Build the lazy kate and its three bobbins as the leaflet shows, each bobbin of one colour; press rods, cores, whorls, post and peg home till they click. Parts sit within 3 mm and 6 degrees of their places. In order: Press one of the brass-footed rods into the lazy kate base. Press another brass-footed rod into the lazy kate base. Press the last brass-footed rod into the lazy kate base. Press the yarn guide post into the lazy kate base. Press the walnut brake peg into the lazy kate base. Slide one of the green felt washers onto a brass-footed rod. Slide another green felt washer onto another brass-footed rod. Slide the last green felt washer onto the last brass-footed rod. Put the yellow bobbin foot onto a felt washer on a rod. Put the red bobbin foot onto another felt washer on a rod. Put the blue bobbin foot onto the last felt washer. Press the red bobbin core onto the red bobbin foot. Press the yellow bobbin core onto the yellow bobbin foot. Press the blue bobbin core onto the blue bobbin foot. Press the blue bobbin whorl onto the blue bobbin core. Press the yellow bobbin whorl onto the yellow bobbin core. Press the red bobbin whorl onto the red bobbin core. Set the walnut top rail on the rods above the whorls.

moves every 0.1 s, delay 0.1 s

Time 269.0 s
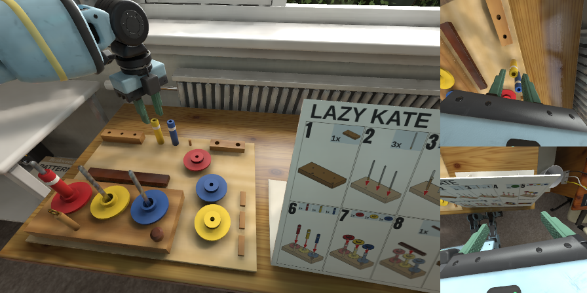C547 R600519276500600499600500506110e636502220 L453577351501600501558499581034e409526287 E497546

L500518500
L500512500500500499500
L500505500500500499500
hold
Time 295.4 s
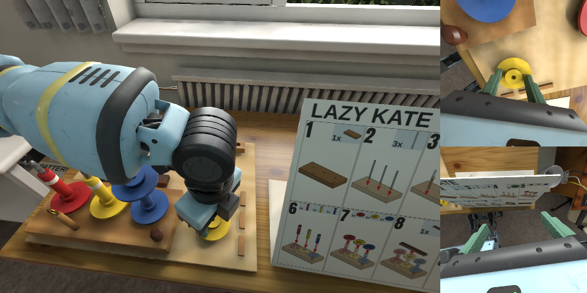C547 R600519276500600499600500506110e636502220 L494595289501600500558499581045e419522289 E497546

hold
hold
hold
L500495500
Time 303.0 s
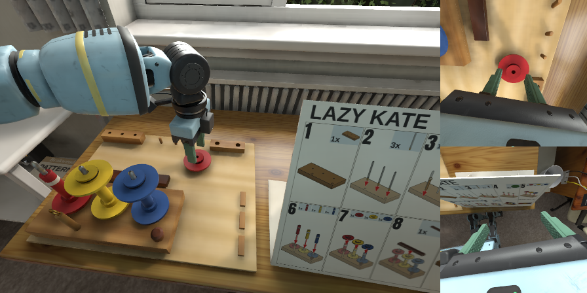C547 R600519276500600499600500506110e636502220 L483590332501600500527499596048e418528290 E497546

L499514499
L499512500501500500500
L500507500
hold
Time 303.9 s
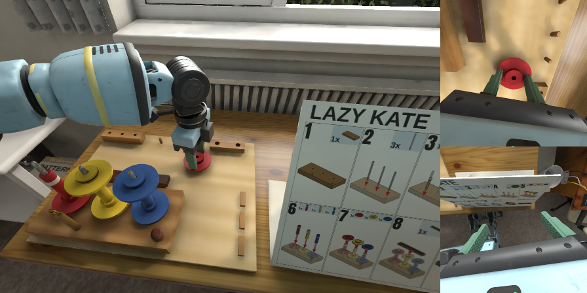C547 R600519276500600499600500506110e636502220 L483595331501600501527499596039e417531290 E497546

hold
L500499500
L498491499
L495482498500499500500
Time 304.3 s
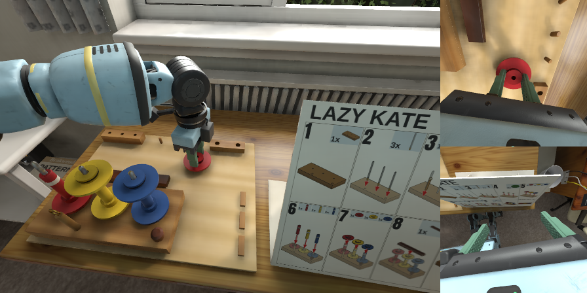C547 R600519276500600499600500506110e636502220 L483595331501600501527499596033e417531290 E497546

L486472493500498500500e486483494
L476466488500498500500e475478488
L470464485499497500500e469480485
L467466484499497500500e469481483
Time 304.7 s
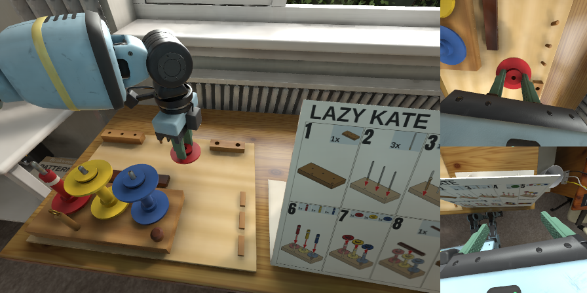C547 R600519276500600499600500506110e636502220 L475582327501600502525498597033e410524287 E497546

L465468483499498500500
L464468482500498500500
L463470481500497501500
L463471481499497501500
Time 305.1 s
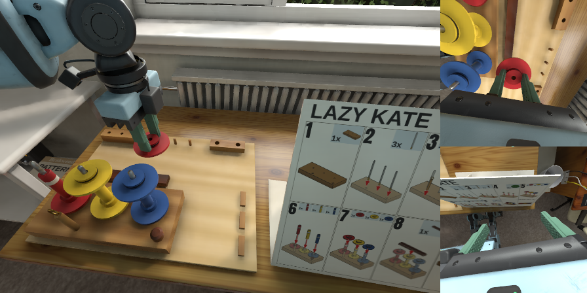C547 R600519276500600499600500506110e636502220 L460568319501600502521498598033e396516278 E497546

L462473481499498500500
L461474481499498500500
L460475480499497500500e472494471
L460477480499497500500e473495469
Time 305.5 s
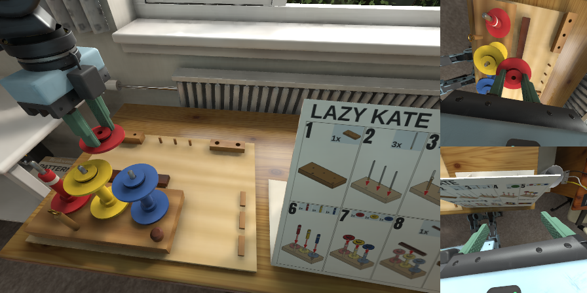C547 R600519276500600499600500506110e636502220 L441555310501600501516499599033e379513263 E497546

L458481479500497500500
L458487479500497501500
L465499483499497501500
L475510488499497500500
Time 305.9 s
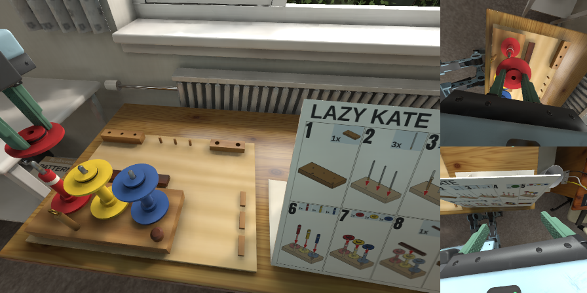C547 R600519276500600499600500506110e636502220 L425549302501600502512498599033e370514253 E497546

L487512494
L496508498
hold
L500501500
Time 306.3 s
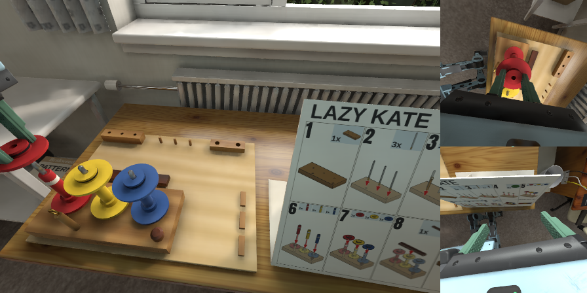C547 R600519276500600499600500506110e636502220 L420553299501600501510499599033e366518247 E497546

hold
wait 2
L500504501
L500507501500500501500
L500509500
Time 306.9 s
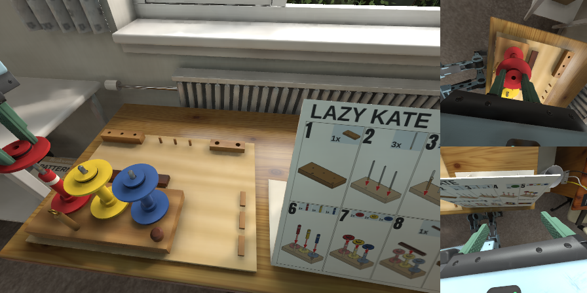C547 R600519276500600499600500506110e636502220 L420554299501600501510499599033e366519247 E497546

L500510500
L500515500
L500519500e497504497
L500516500
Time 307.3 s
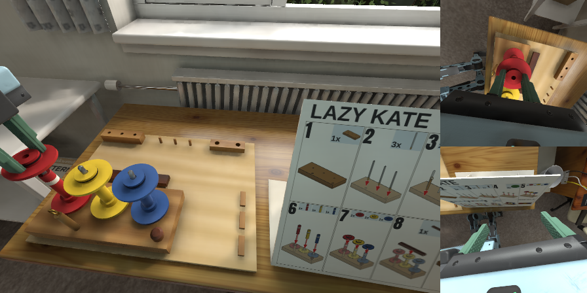C547 R600519276500600499600500506110e636502220 L420560299501600501510499599033e365521247 E497546

L500510500
L500509500
L500510500
L500510500
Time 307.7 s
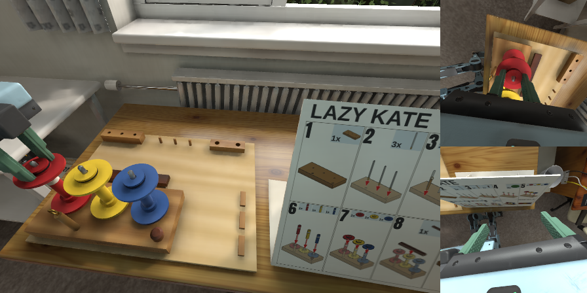C547 R600519276500600499600500506110e636502220 L420565299500600501510499599033e364522247 E497546

L500508500
hold
hold
L499503500
L499501500
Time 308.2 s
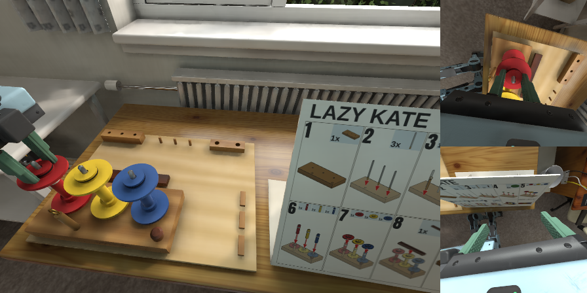C547 R600519276500600499600500506110e636502220 L420566300500600501511499599033e364523247 E497546

hold
hold
L500501499500499500540
L500501500500499500540
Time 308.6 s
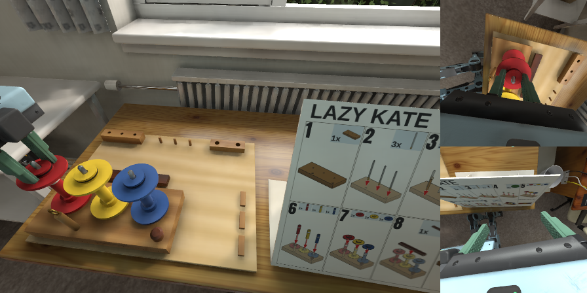C547 R600519276500600499600500506110e636502220 L420566299501600501510499599033e364523247 E497546

L500500500500500500540
L500501500500500500535
hold
L500500500
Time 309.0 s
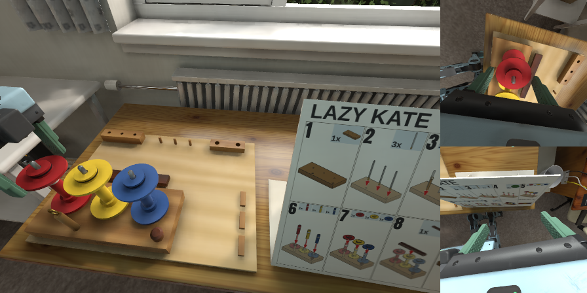C547 R600519276500600499600500506110e636502220 L420567299501600501510499600087e364523247 E497546

hold
hold
L501495501
L503486504
L509479512
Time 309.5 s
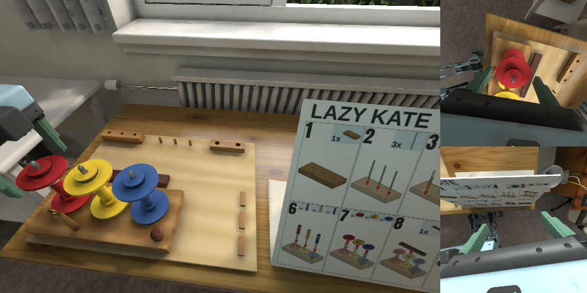C547 R600519276500600499600500506110e636502220 L421565300501600501510499600087e364522247 E497546

L519474523
L526479532
L530492538e531486534
L529511536e529493531
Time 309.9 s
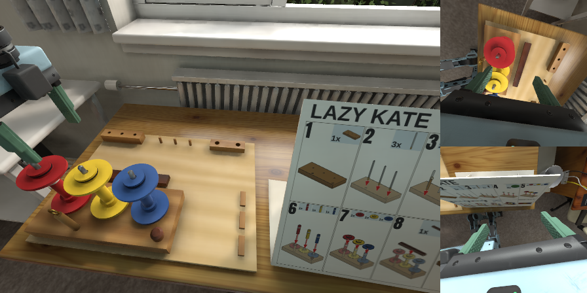C547 R600519276500600499600500506110e636502220 L431556313501600501510499600087e375515260 E497546

L525529531
L518543523
L512550515
L507552510
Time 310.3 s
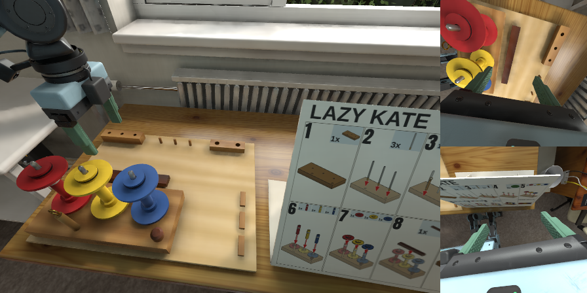C547 R600519276500600499600500506110e636502220 L439569323501600501510499600087e382518269 E497546

L504551506e501521507
L502544503e501516505
L501532500
L500519500
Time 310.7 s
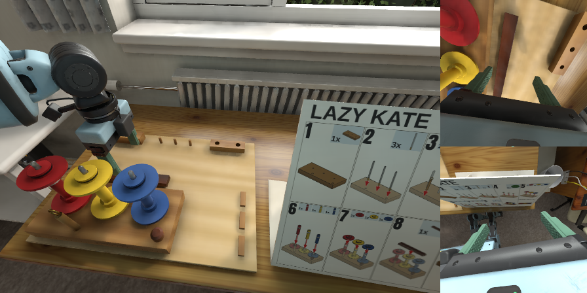C547 R600519276500600499600500506110e636502220 L441589325501600501510499600087e384527273 E497546

hold
L500501500
hold
L500500500
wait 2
L500507500500501500500
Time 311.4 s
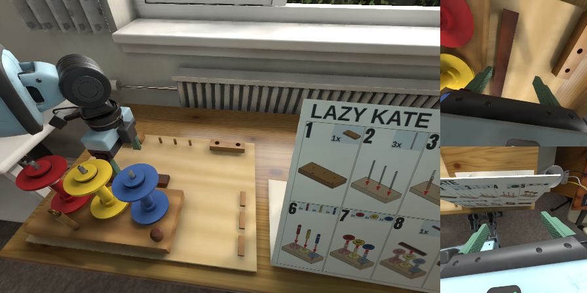C547 R600519276500600499600500506110e636502220 L441592325501600501510499600087e384529273 E497546

L500513500
L500516499
L500514499
L500508500
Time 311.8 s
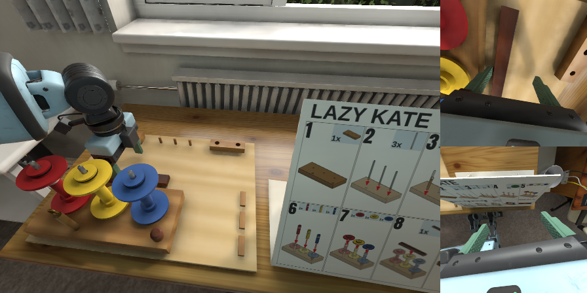C547 R600519276500600499600500506110e636502220 L441598325501600501511499599087e384532273 E497546

hold
hold
L500500500500500500460
L500500500500500500460
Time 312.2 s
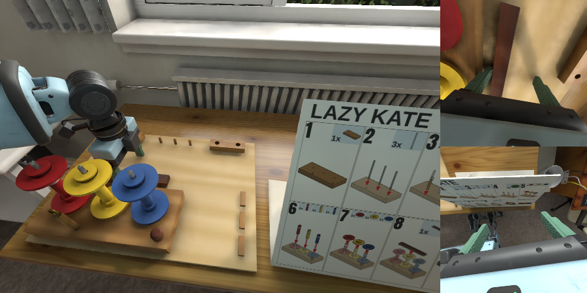C547 R600519276500600499600500506110e636502220 L441599325501600501511499599087e384532274 E497546

L500500500500500500460
L500500500500500500460
L500500500500500500463
hold
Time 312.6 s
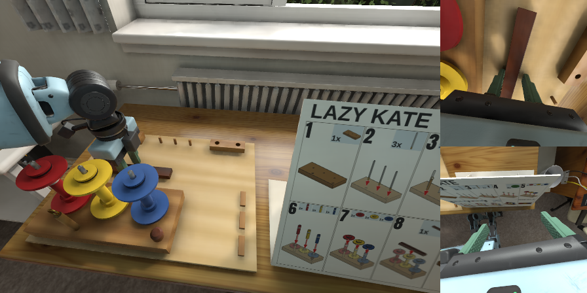C547 R600519276500600499600500506110e636502220 L441599325501600501511499599030e384532274 E497546

hold
hold
L500499500
L500490500
L500478499
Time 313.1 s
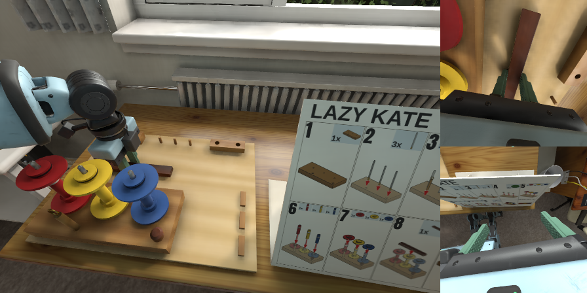C547 R600519276500600499600500506110e636502220 L441598325501600501511499599026e384532274 E497546

L500464496e498481496
L500454493e499476494
L501449488e497475491
L501450483
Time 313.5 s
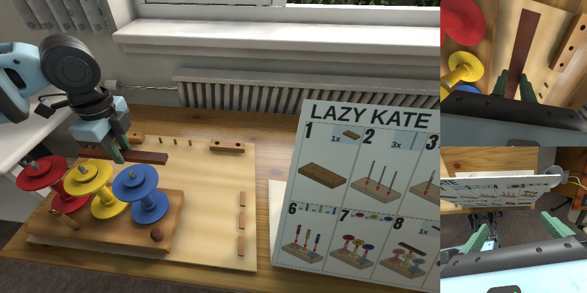C547 R600519276500600499600500506110e636502220 L441582323501600501511498599026e383525272 E497546

L500452477
L500455472
L501459467
L501466463
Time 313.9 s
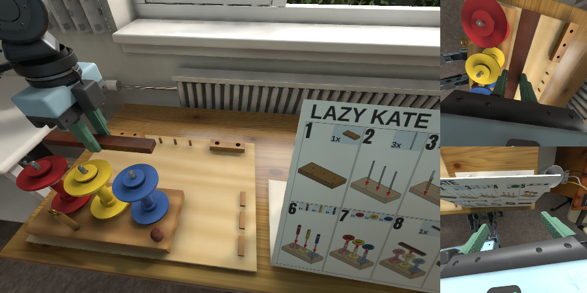C547 R600519276500600499600500506110e636502220 L441561312501600502511498599026e380517266 E497546

L501483463e489490483
L500499468
L500506482
L500507494
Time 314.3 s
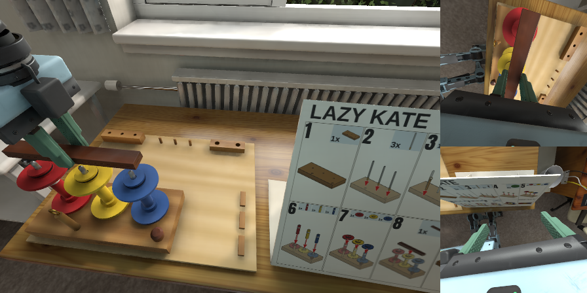C547 R600519276500600499600500506110e636502220 L442556297501600501511499599026e375513259 E497546

L500505499
hold
hold
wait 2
L501503501
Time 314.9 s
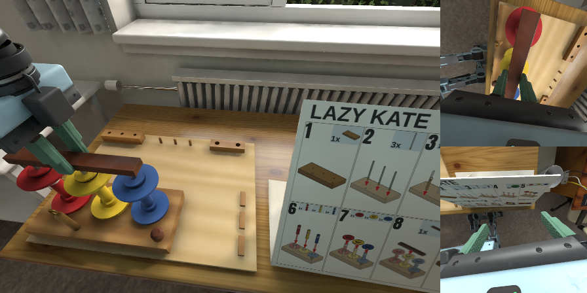C547 R600519276500600499600500506110e636502220 L442557297501600501511499599026e375514258 E497546

L501506501500499500500
L500507501
L500506501
L500506500
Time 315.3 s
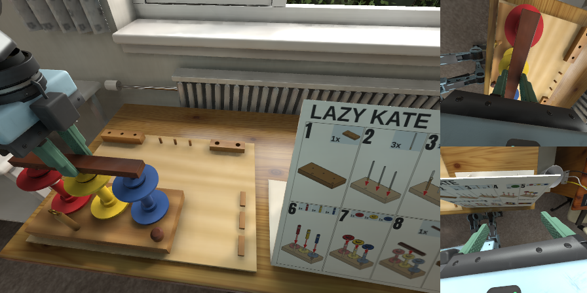C547 R600519276500600499600500506110e636502220 L442560297501600501510499600026e375514259 E497546

L500506500
L500504500
hold
hold
L500502500500500501518
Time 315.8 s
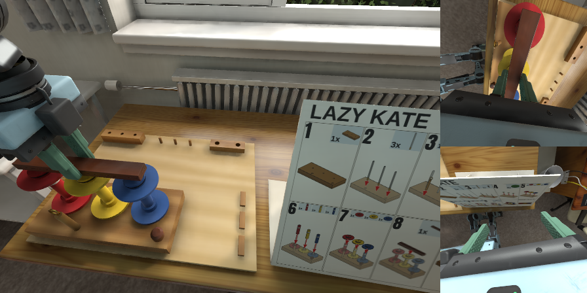C547 R600519276500600499600500506110e636502220 L442561297501600501510499600026e374515259 E497546

hold
L500501500500500500500
hold
L499495500
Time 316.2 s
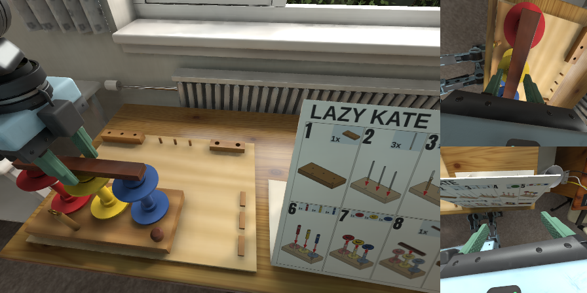C547 R600519276500600499600500506110e636502220 L442562297500600501510499600044e375515259 E497546

L497488501
L489479504
L479472507
L470469510
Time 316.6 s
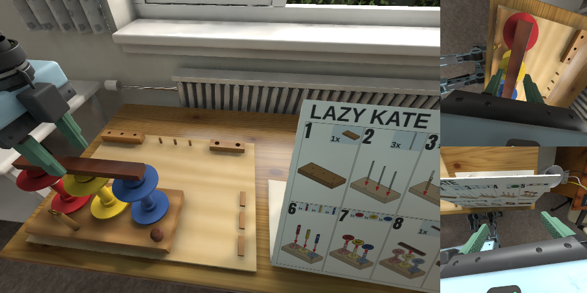C547 R600519276500600499600500506110e636502220 L438555298500600501510499600044e374514258 E497546

L465470512e493494486
L466476512
L471484510
L480492507
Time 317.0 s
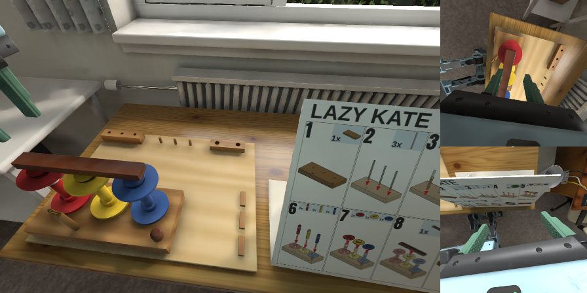C547 R600519276500600499600500506110e636502220 L424543303501600501510499600044e371512252 E497546

L489500504
hold
hold
hold
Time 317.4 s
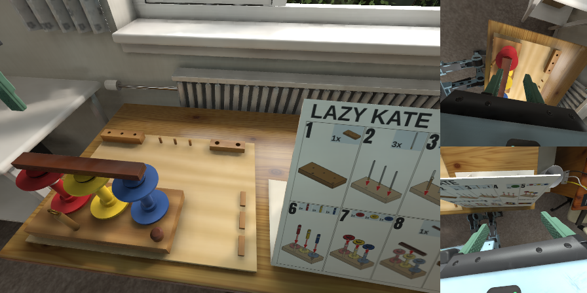C547 R600519276500600499600500506110e636502220 L420542304500600501510499600044e370513251 E497546

L500501500
hold
hold
hold
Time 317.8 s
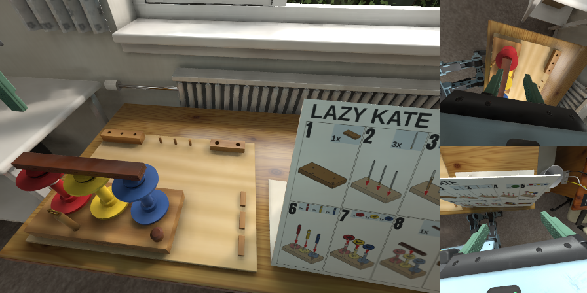C547 R600519276500600499600500506110e636502220 L420542305500600501510499600044e370513251 E497546

hold
hold
hold
hold
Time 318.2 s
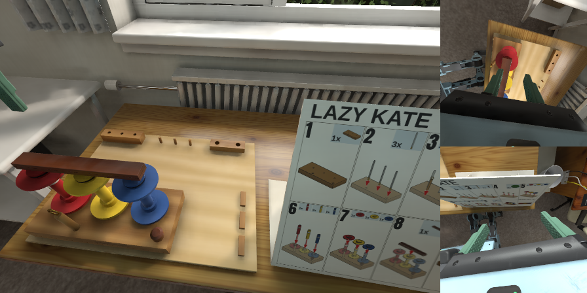C547 R600519276500600499600500506110e636502220 L420542304500600501510499600044e369513251 E497546

hold
hold
hold
hold
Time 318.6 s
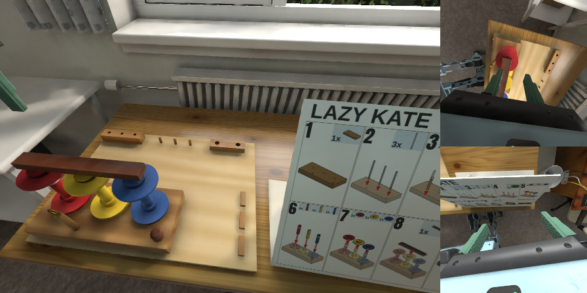C547 R600519276500600499600500506110e636502220 L420542304500600501510499600044e369513251 E497546

done
